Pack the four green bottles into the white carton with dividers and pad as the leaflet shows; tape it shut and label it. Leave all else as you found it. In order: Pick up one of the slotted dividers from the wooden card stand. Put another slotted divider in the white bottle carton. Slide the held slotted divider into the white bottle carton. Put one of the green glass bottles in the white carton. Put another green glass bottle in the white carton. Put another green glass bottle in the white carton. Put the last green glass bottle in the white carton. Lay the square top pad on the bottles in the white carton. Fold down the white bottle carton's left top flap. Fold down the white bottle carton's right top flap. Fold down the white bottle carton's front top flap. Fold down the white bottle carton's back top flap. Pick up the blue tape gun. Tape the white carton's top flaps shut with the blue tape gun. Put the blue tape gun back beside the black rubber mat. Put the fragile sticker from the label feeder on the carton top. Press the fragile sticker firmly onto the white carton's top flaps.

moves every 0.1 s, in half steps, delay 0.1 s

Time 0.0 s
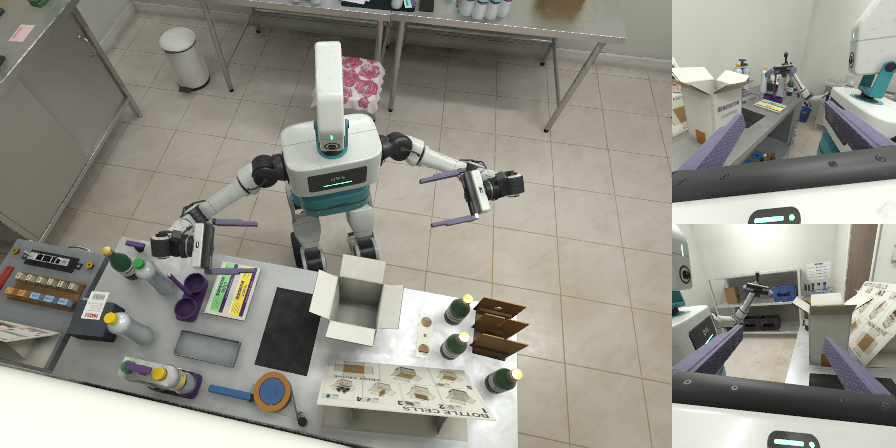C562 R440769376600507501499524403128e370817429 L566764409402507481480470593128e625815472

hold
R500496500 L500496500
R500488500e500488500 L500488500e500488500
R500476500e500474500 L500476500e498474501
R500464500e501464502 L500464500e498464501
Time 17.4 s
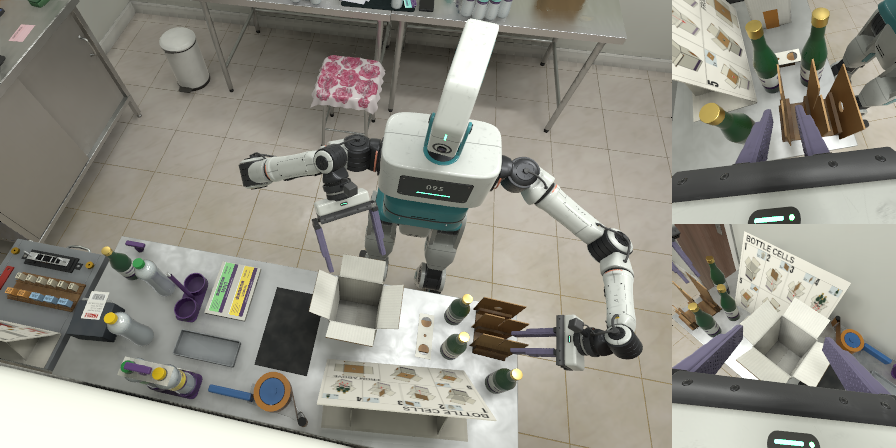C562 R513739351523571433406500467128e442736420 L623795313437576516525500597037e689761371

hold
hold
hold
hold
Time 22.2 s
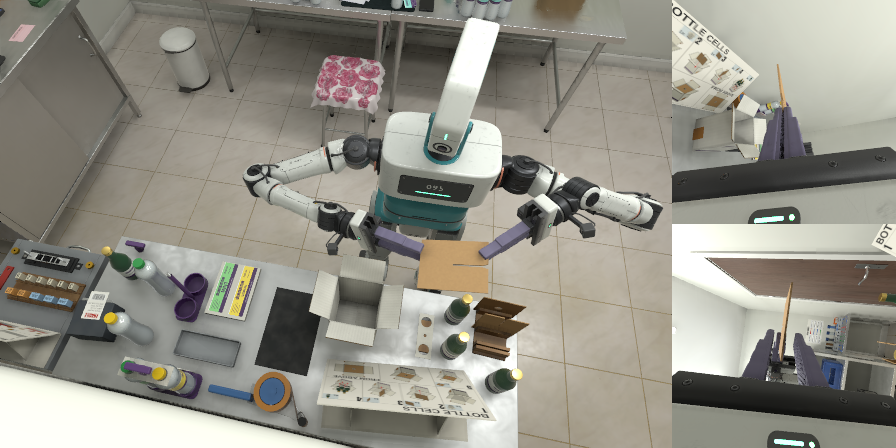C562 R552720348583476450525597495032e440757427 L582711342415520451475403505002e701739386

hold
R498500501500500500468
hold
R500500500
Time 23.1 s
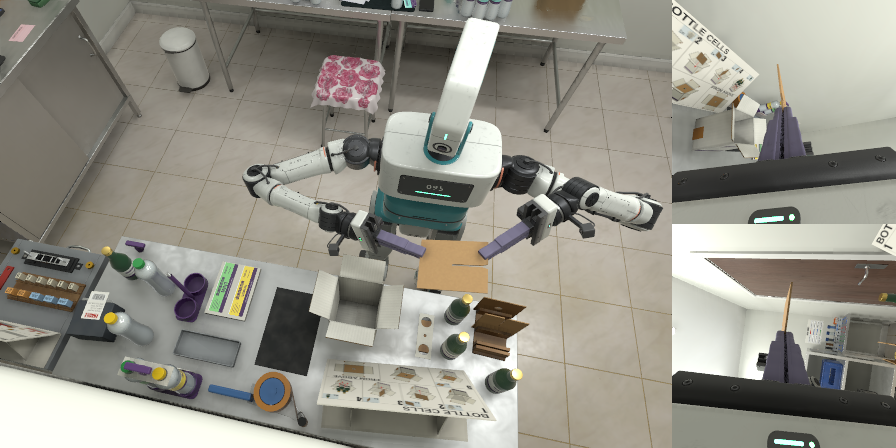C562 R552720348583476450525597495002e440757427 L582712342415520451475403505002e701739386

hold
hold
hold
hold
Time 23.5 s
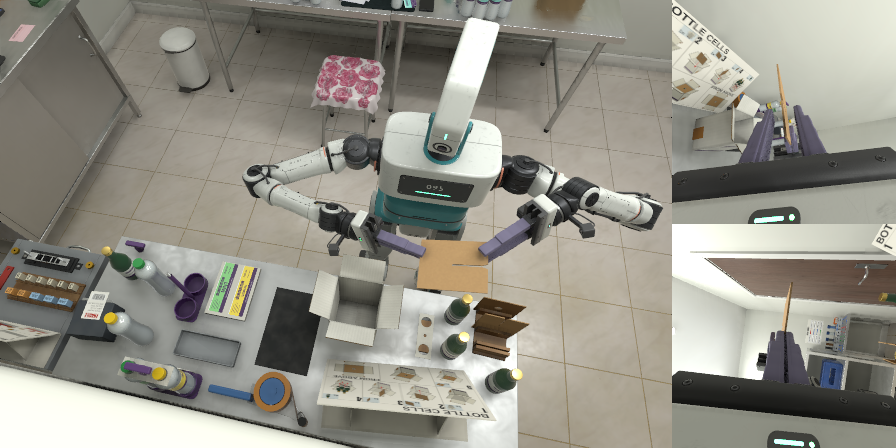C562 R552720348583476450525597495002e440757427 L582712342415520451475403505032e701739386

L507500503
L533498516499500498500
R497500499499500503500 L558498529497502495500
R481502501501504516500 L552512520490510485500
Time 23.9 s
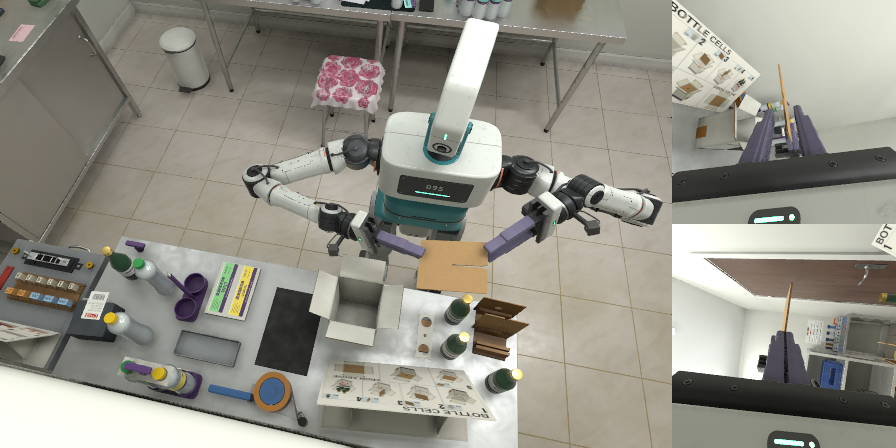C562 R552720348583477450524597495002e440757427 L589711345415521451473404506032e705741394

R462506501505508528500 L531528503484516477500
R448506499506510534500 L519540489482518473500
R447506497505510535500 L518542488481518472500
R448506499505510535500 L521542488481518472500
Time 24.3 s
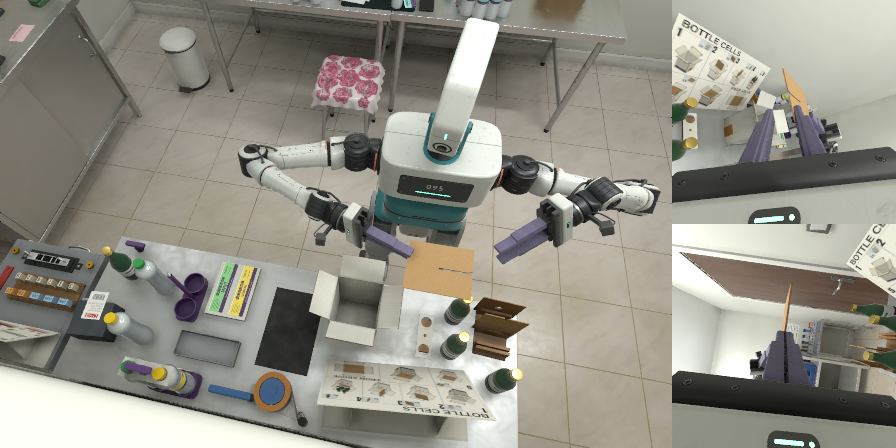C562 R542721348583499444500600498002e437742439 L594719344414531459457413523032e707742399

R448508499506510534500 L520544487484518472500
R447508497505512535500 L520544487483518471500
R447506497505510535500 L520544487481518472500
R447504500507508536500 L521542488482518473500
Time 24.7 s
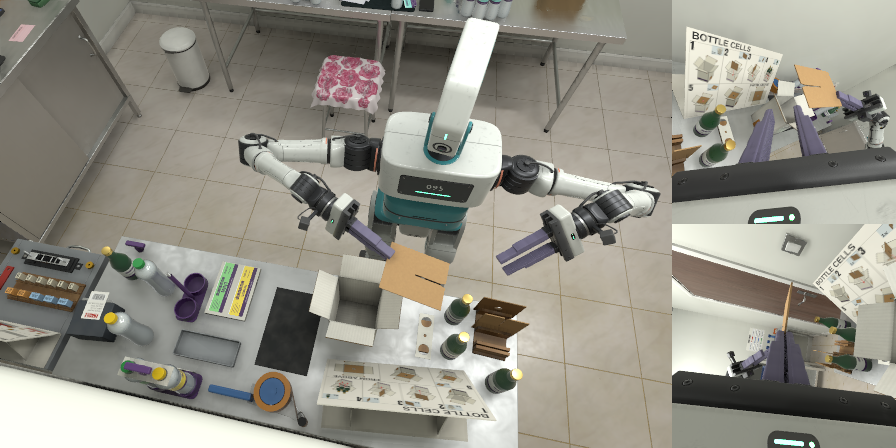C562 R530723347575523438473596503002e437739443 L599729342417544466445428542032e707743398

R448506501507506536500 L521542488482518473503
R448506501507504536500 L521542488482522476500
R449506503509502535500 L521542488484526477500
R449506503510502537500 L521542488485526478500
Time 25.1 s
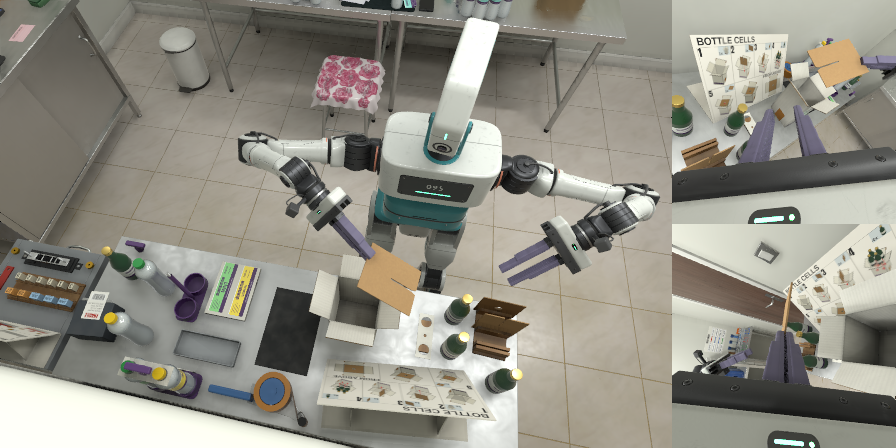C562 R518724348563546437448585510002e438735440 L604738339421555473442445560034e706744395

R446508503509502538500 L521542488484526480500
R446506503509502538500 L521542488484526480500
R445504504510502537500 L521542488485526478500
R443504502512500535500 L523542487485526478500
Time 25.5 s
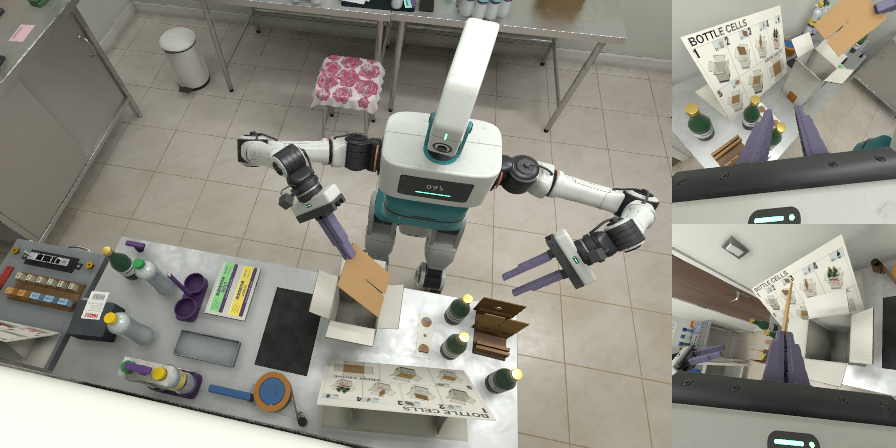C562 R506725349546566441427566516002e440730434 L608747336426564482449463577035e705745392

R443504502512500535500 L523542487485526478500
R446504505512498535500 L522542490485528478500
R446504505514496534500e507484486 L522542490485528478500e492498484
R445504504515496533500 L523540487488530482500
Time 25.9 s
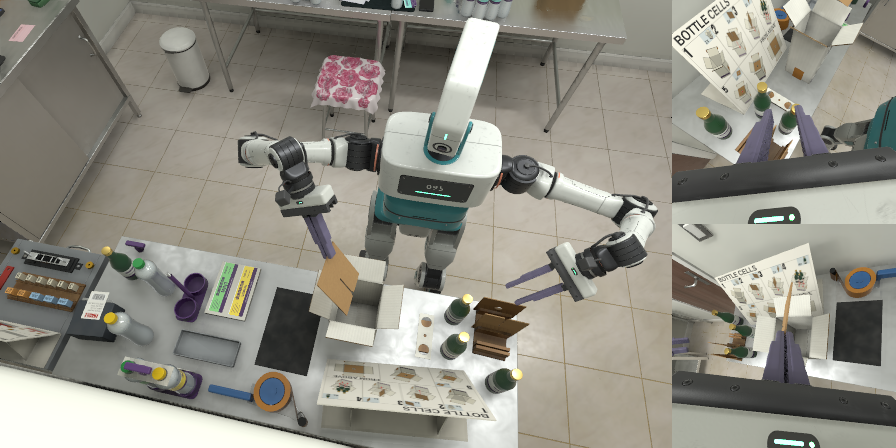C562 R493726350528581448412543519002e442724428 L614757334434574489462479590035e703746388

R445502504516498535500 L521538488490532485500
R445502504516498535500 L522542490491532487500
R444500506515496533500e518468483 L522542490491532487500
R444500506515496533500e518462495 L524540489491534487500
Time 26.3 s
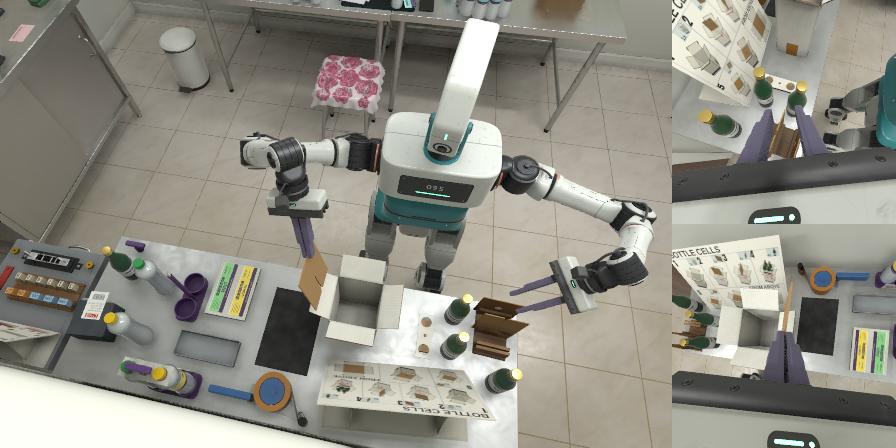C562 R480726351507591460403516520002e446717423 L619766331440580499485489598035e700747384

R446500505514498532500e518462502 L524540489491534487500
R468500502509498520500e511476502 L524540489490532485500
L523540487490532485500
R498500501 L521540488491534487500
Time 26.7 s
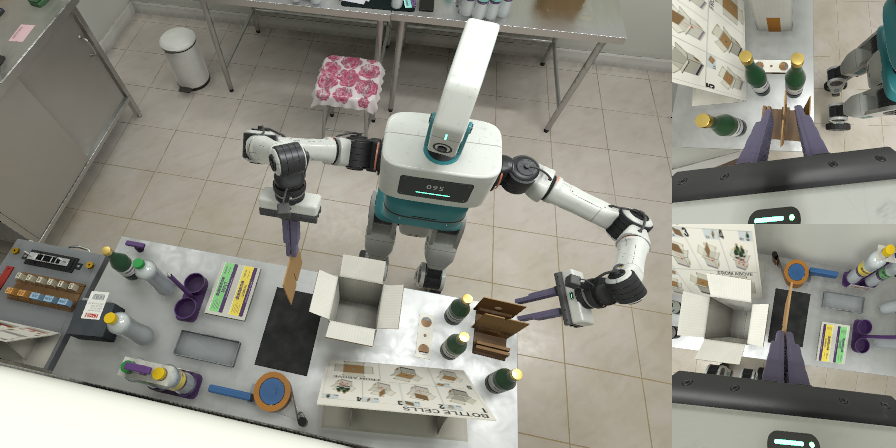C562 R473726351493594467402500519002e449711423 L624775329450586508510497599035e697749379

L522536490491532487500
L514522493494518492500
hold
hold
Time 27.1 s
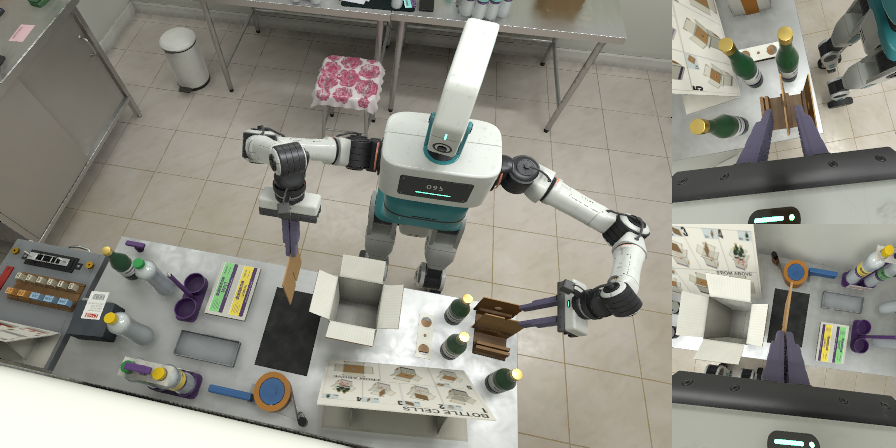C562 R473726352493594466402500519002e449712423 L627780327457589511525500597035e695750376

hold
L492532503
L488562503
L491562504
L492544503
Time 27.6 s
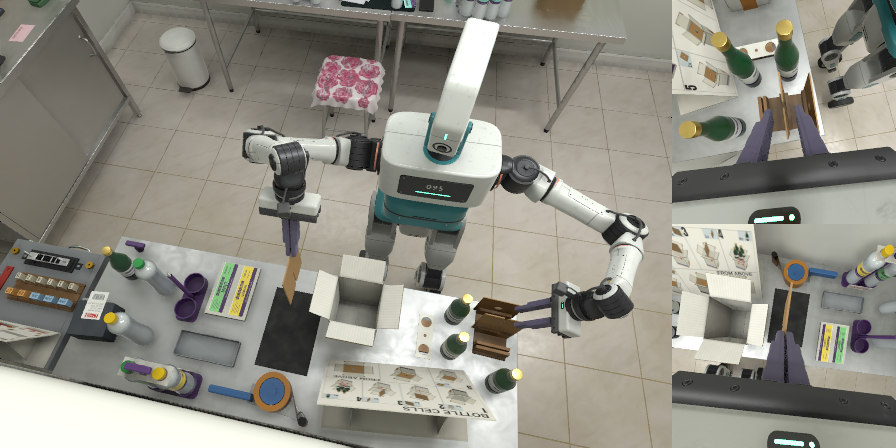C562 R473726352493594466402500519002e449712423 L625789328457589511525500597035e697752378

L495522503
L498506501
hold
L502500499500500500465
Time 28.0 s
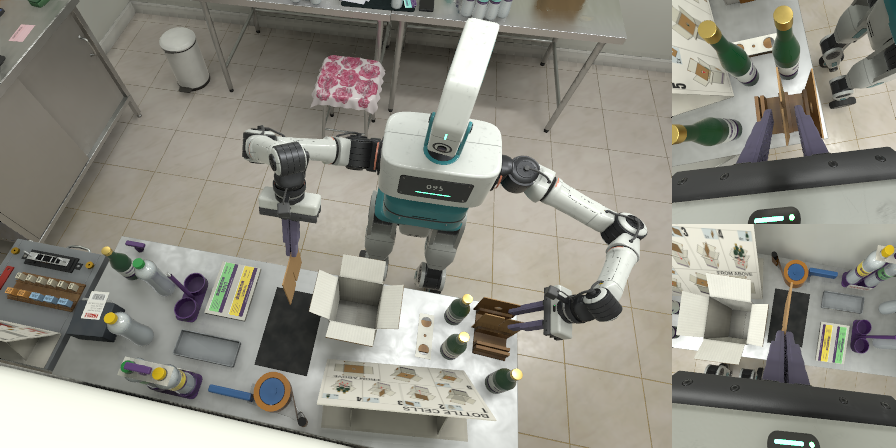C562 R473726352493594466402500519002e449712423 L624793328457589511525500597035e697753379

hold
L500500500
hold
hold
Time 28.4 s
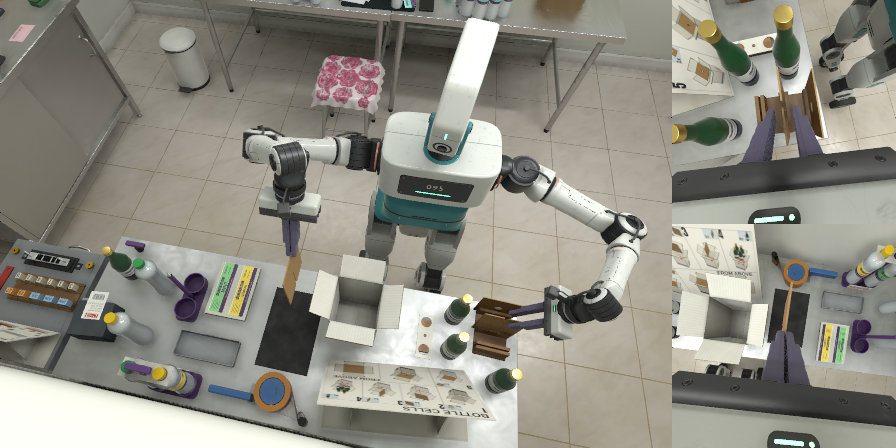C562 R473726352493594466402500519002e449712423 L624793328457589511525500597005e697753379

hold
L500494500
L500468500
L497440499
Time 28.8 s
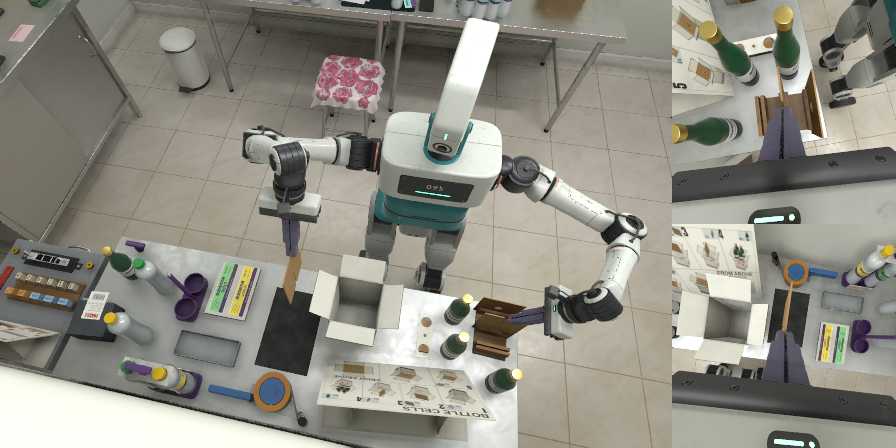C562 R473726351493594466402500519002e449712423 L624790328457589511525500597002e697752378

L482426495
L467422491
L448424484500498500500
L434424482
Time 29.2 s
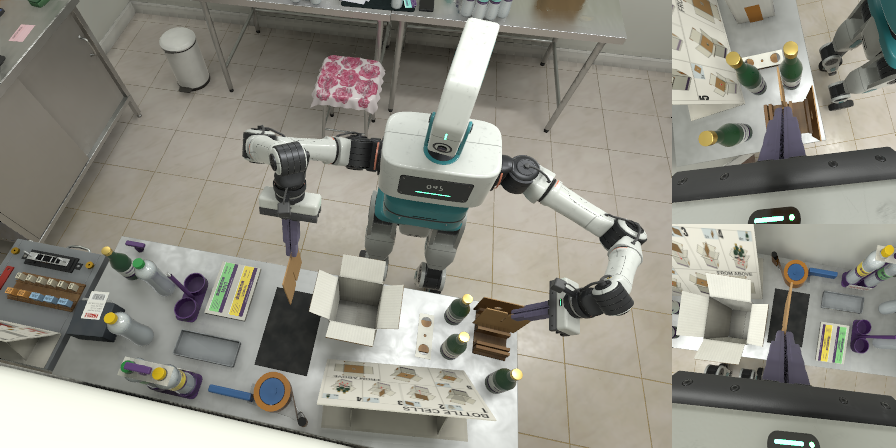C562 R473726352493594466402500519002e449712423 L617773326456589511524500597002e690748369

L428426483499498498500e439460445
L427426484e439452452
L426424490e441442463
L426426494499498503500e440442468
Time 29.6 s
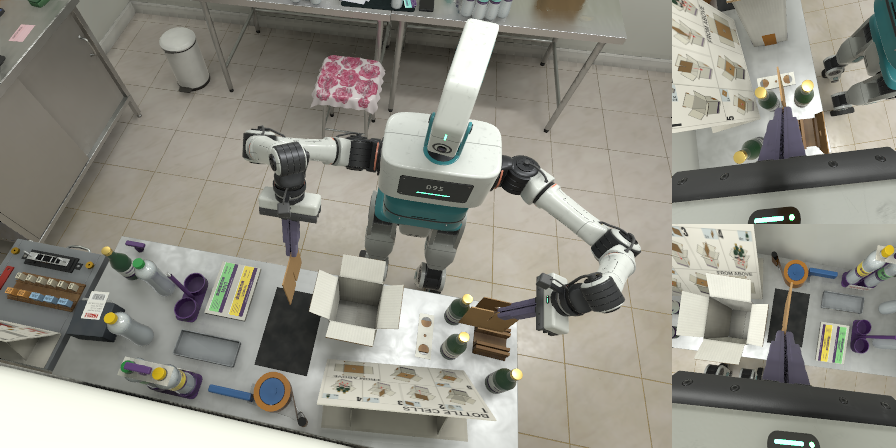C562 R473726351493594466402500519002e449712423 L601756323457590511523500597002e675737358

L424428498e441440477
L423428501498498501500e438432484
L421430505e433440487
L418436507498498501500
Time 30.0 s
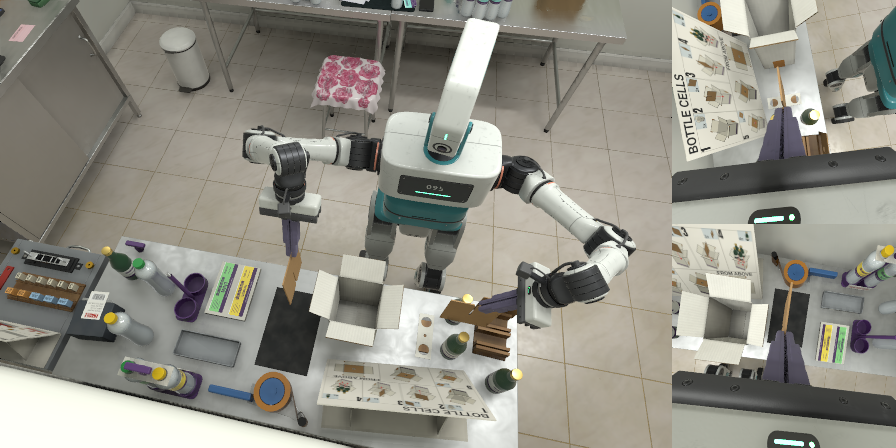C562 R473726352493594466402500519002e449712423 L584740323457590510522500598002e661724354

L413446510
L408454514501498502500
L402464516
L399476518498498501500
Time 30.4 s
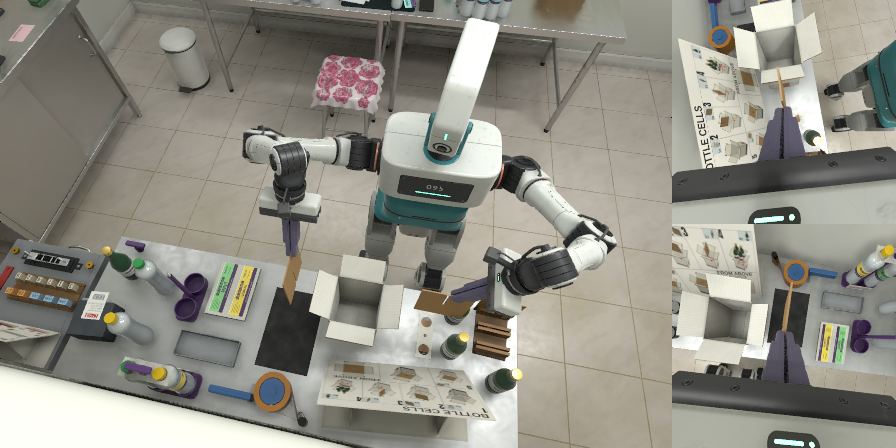C562 R473726352493594466402500519002e449712423 L563729326457590510521499598002e642714353

L398486521
L398492521
L398500523
L398504523
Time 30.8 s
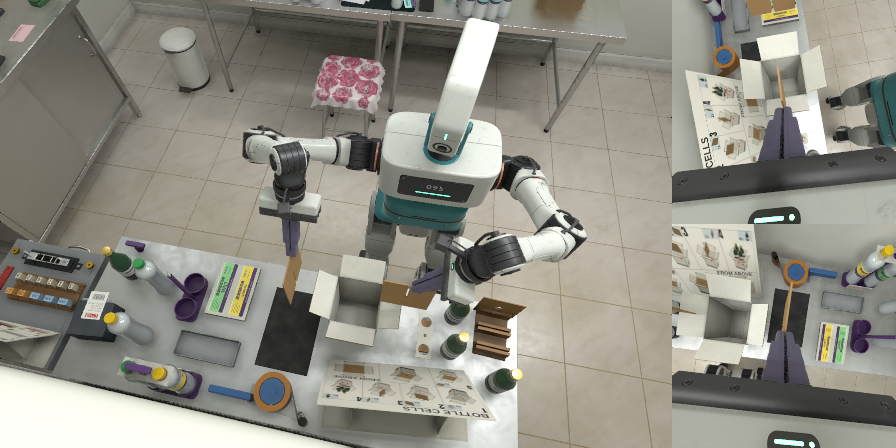C562 R473726352493594466402500519002e449712423 L540728331457590510521499598002e623710355

L398506523498498501500
L402512523
L425538517
L453558510
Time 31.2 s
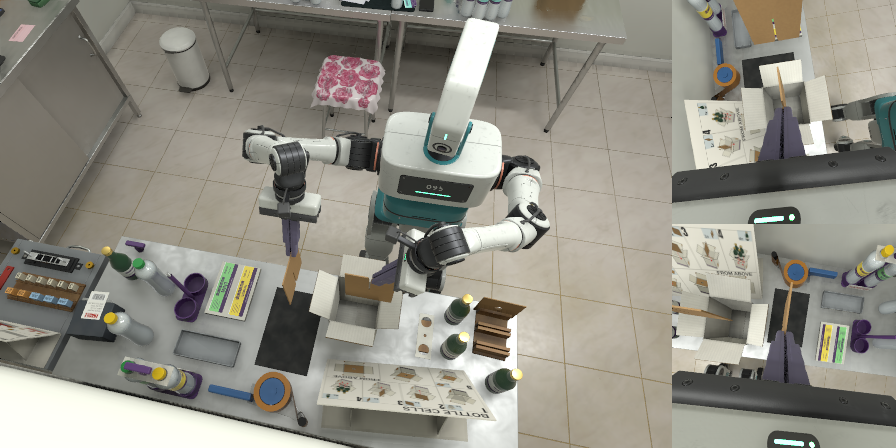C562 R473726352493594466402500519002e449712423 L520732336457590509520500598002e606710360

L479544502
hold
hold
hold
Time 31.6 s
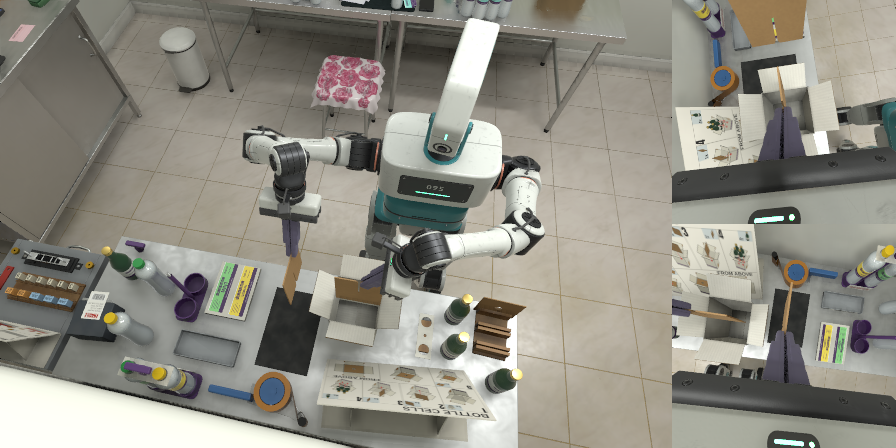C562 R473726352493594466402500519002e449712423 L517738336456590508520500598002e607713358

L501520502
L499540503
L498550501
L499558498
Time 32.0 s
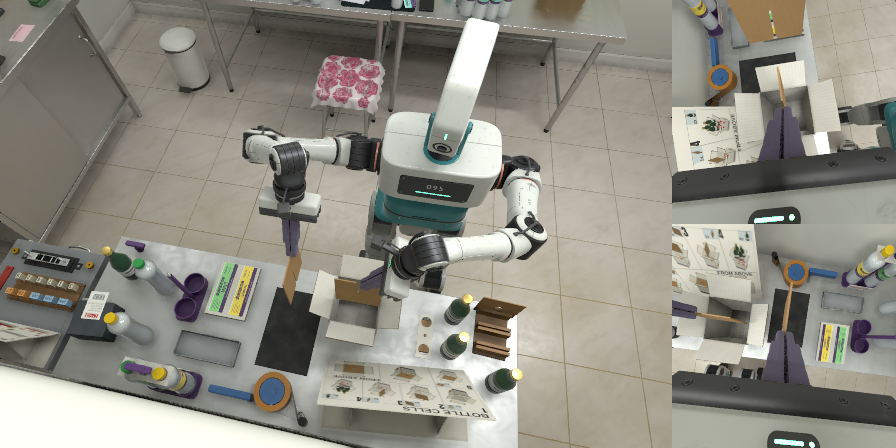C562 R473726351493594466402500519002e449712423 L517745337456590508520500598002e610717355

L502574499
L500586500
L500592500
R508500497 L501592502
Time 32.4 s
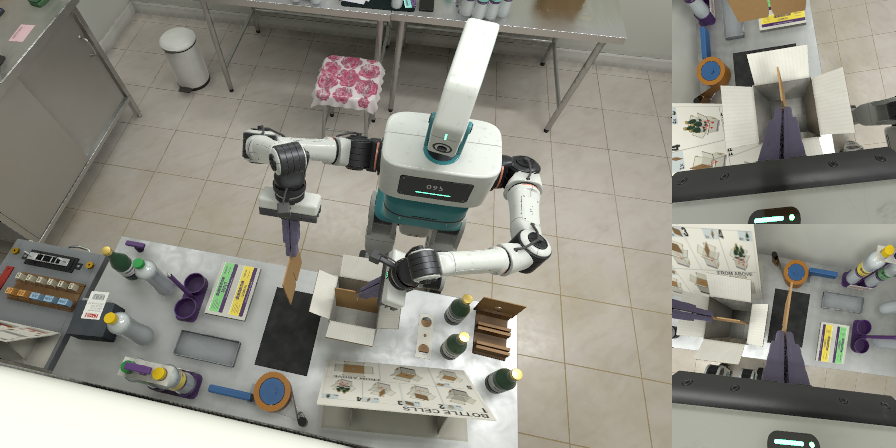C562 R473726351494594466402500519002e449712423 L517763337456590508520500598002e615727350

R545504491e515476497 L502592499
R584508485e528456495 L502590499
R600508481e535456481 L503586501
R603512481e536466468 L500578500e510534493
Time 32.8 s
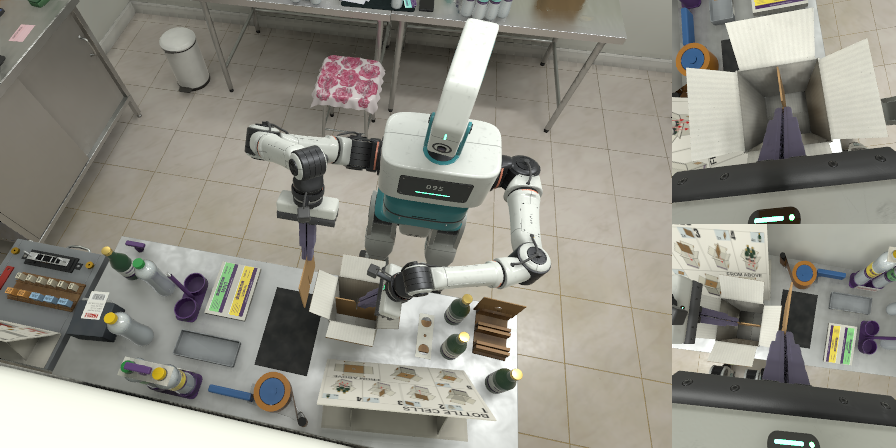C562 R488727348493594466402499520002e454704421 L517784337457590509520500598002e618738347

R600518481e538472463 L499558498e507524496
R594526482 L500538500e503514498
R571548488 L501518502e502508499
R543568493
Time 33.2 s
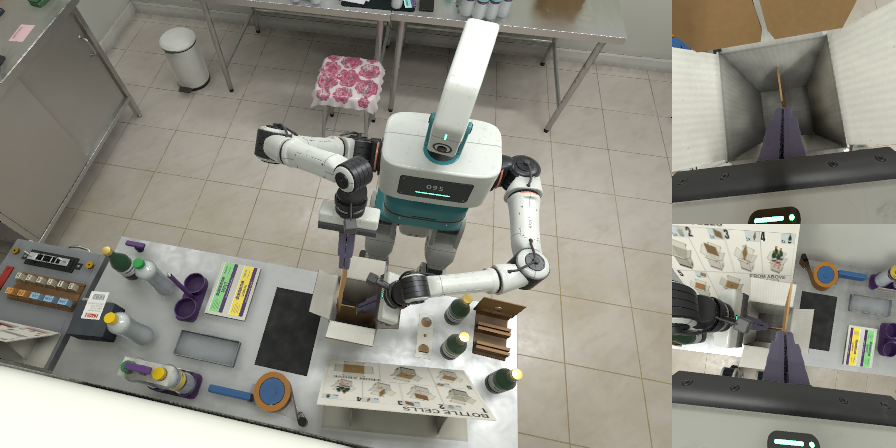C562 R508734345492594467402499519002e461700413 L517793337456590509520500598002e619742346

R521578495
R512578497
R515564497 L500500500
R519548497
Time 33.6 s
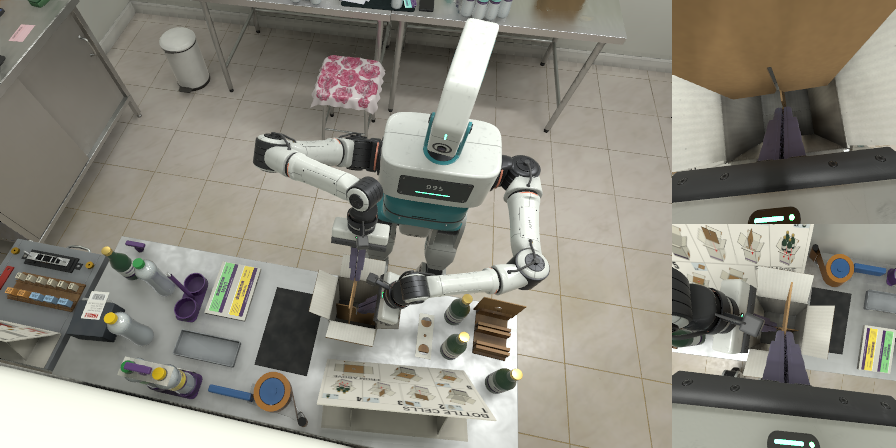C562 R513751344493594466402500519002e459705411 L517793337457590509520500598002e619742346

R513534498
R504526499
R500524500
R500524500
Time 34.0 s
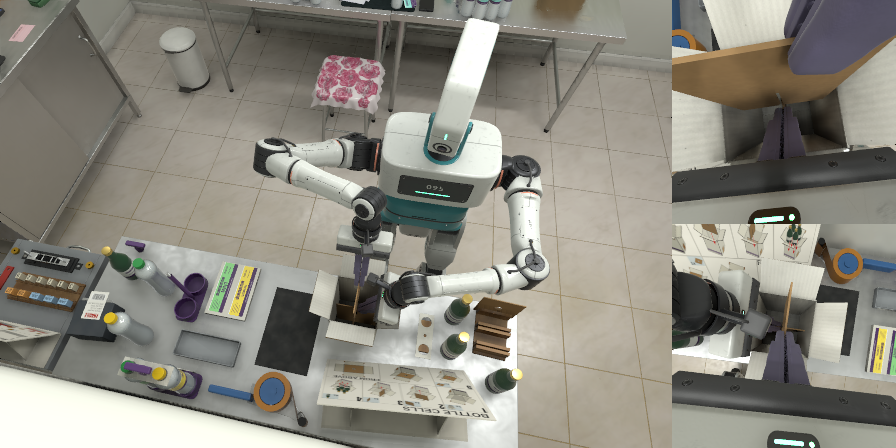C562 R514757343493594466402500519002e459707409 L517793337456590509520500598002e619742346

R500534500
R498546501
R498554501
R500558500
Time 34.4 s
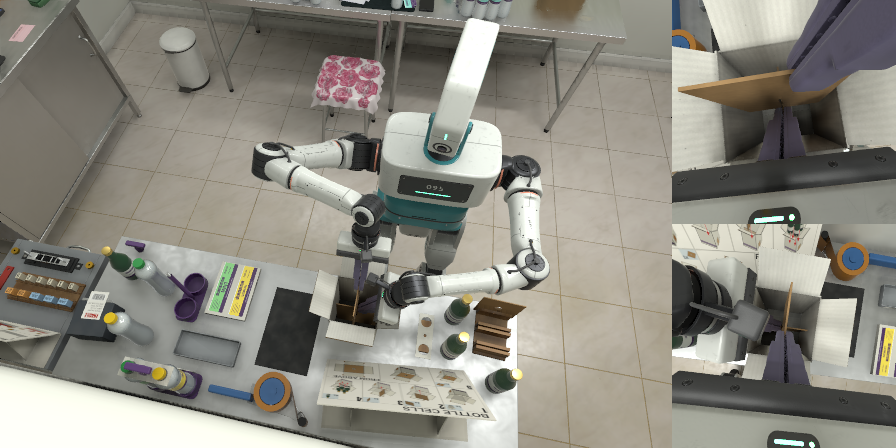C562 R514767344493594466402500519002e457711408 L517793337457590509520500598002e619742346

R500558500
R500554500
R500532500
R500510500
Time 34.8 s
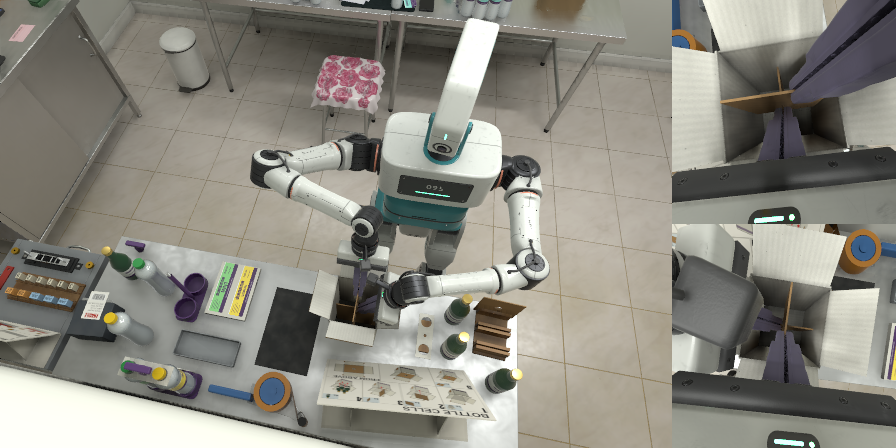C562 R514778343494594466402500519002e455715407 L517793337456590509520500598002e619742346

hold
hold
L500500500500500500514
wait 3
R500500500
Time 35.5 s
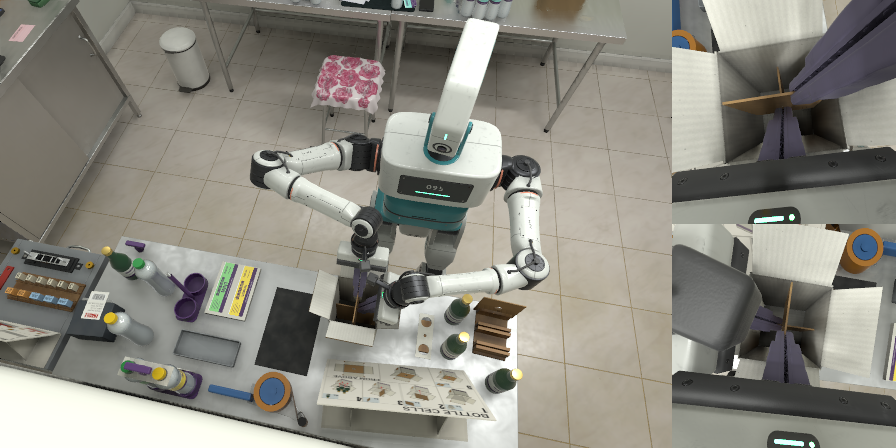C562 R514778344494594466402500519002e455715407 L517793337456590509520500598012e619742346

hold
L503494498501500502500
L517468496503500512500
L530442494505500525500
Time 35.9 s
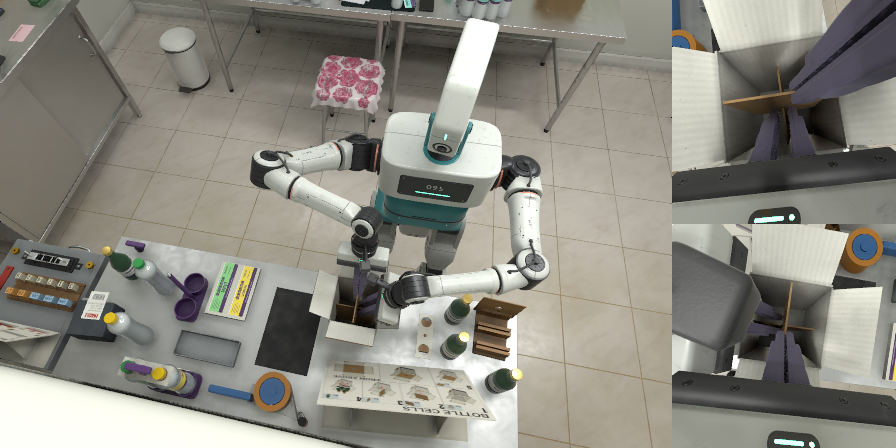C562 R514778344493594466402500519002e455715406 L517792337455589509520500598016e623742346

L542428491506500530500
R500502500 L547426490506500530500
R500520500 L548428492506500527500
R500536500 L552428491506502520500
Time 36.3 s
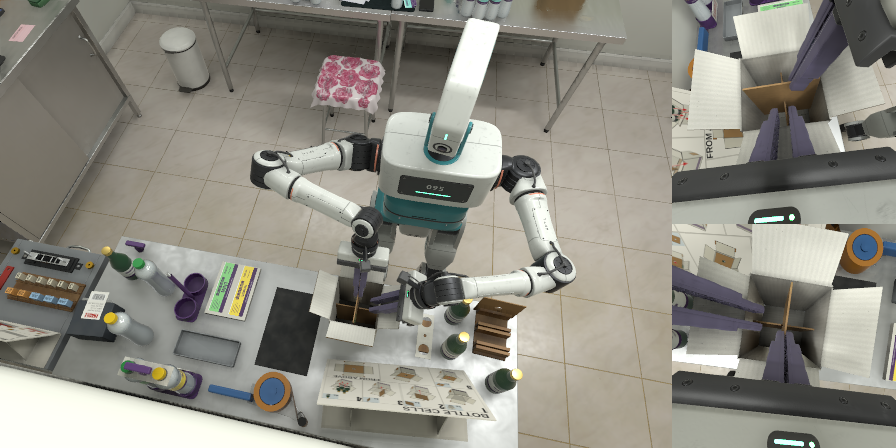C562 R514779343494594466402500519002e455716406 L527776334436576512519501598016e642744346

R500542500 L553428489503502512500
R500544500 L555432489
R500538500 L555434489
R500532500 L553438489
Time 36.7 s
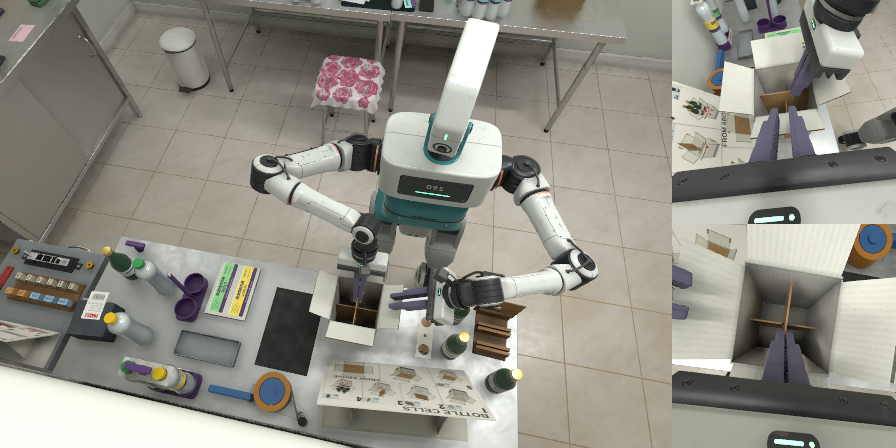C562 R514788343493594467402500519002e454719404 L539760332430570513520501598016e652741347

R500526500 L532462493
R500520500500500500516 L509488499
R500510500
R500504500
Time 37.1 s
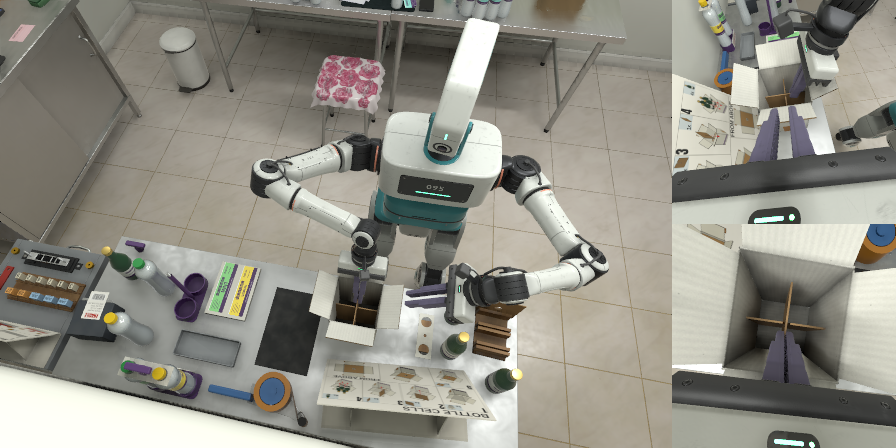C562 R514793343493594466402500519002e454721403 L545753331431571514520500598016e654739348

hold
hold
hold
hold
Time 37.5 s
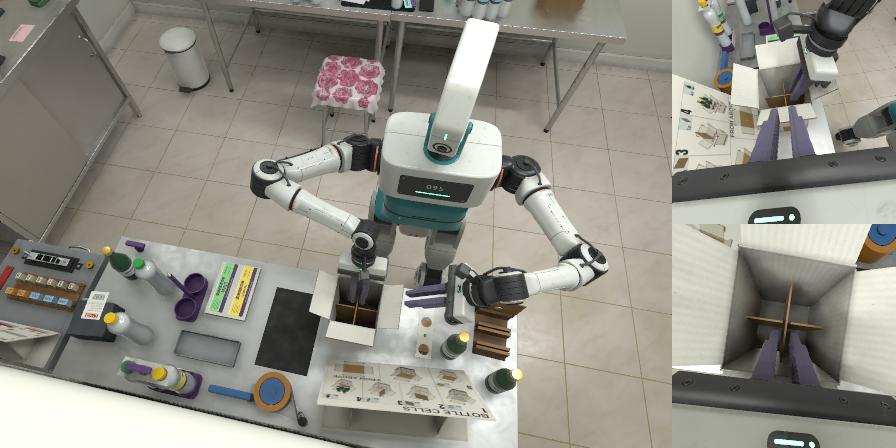C562 R514794343493594466402500519018e454721403 L545753331431571514520500598016e654739348

hold
R501452509e502474513 L515484458501486497517
R506408515500500500503e506456523 L533468420501472494532
R518396512497498499500e513456515 L558466425500468493500
R534408501497494499507e522460500 L577474446500470493540
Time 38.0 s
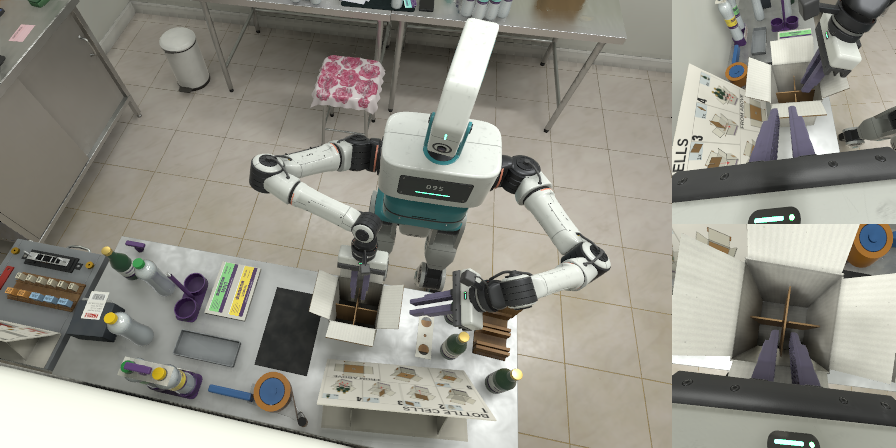C562 R515780345494594466402500519018e455714407 L550749320431573505507499600016e656734349

R561428480494488499500e539462479 L591482467499470496540
R586446463489484498506e552466463 L598490487499468498535
R596456457486482497500 L600492502499470498500
R598464456483480497511 L602494511499472498509
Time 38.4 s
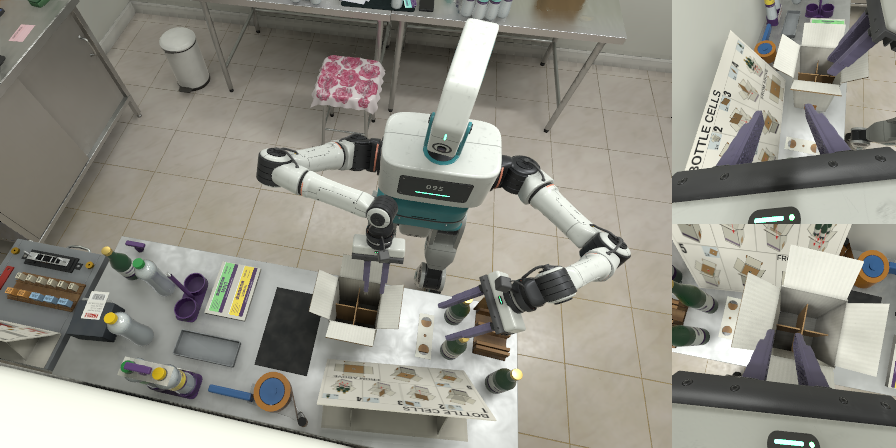C562 R531765340498591459400502509031e466707400 L570745314434574488482500598072e673733357

R600480454482478495500 L600496517502474499500
R602496451481476496510 L600496519502476499510
R603514452477476498500e555500460 L602496518499478498500e570504564
R601526456476476497500e555506460 L602498518499476498509
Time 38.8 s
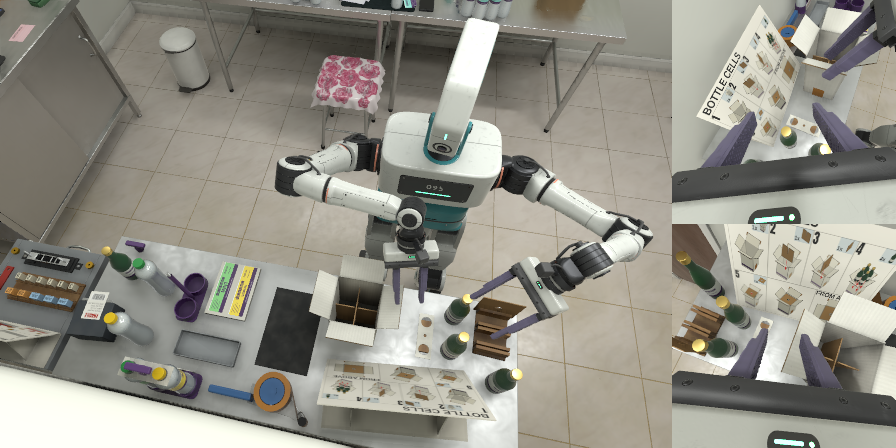C562 R553762330508585448400504492052e479705390 L593744318438574475463500593091e690735371

R599532460477478498500e557512459 L602496518502474499500
R598538463477480498500e562514460 L602494515502474499500
R599540464479480497500 L601494514500478500500
R592536469480480499500 L601494514498480501500
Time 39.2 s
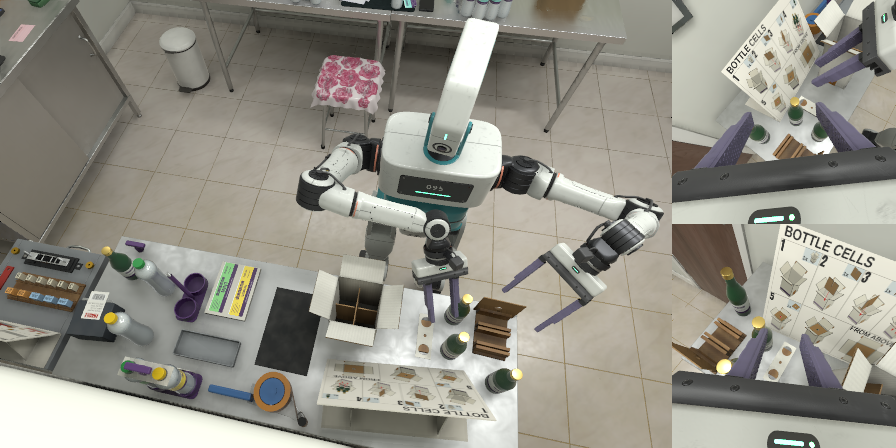C562 R575770321518576437403502475052e493708381 L616743322444574463445501584100e702738387

R555524482 L601490514498478504500
R518508495494496499500 L602488511498474504500
L600486509498474504500
L595486508499474503500
